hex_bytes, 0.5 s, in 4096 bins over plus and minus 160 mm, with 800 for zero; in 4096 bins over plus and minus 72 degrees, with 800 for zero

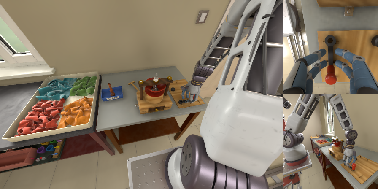R 330 536 454, 0 100 -1, -22 1 98, 22, tips 19 -19 146, 18 19 147, -18 20 147, -18 -18 147. Camera 583, 0 73 68, 100 0 0

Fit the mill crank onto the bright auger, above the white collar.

8017F98D3800800800FFF8008528008007A57F68007C88008008457EB
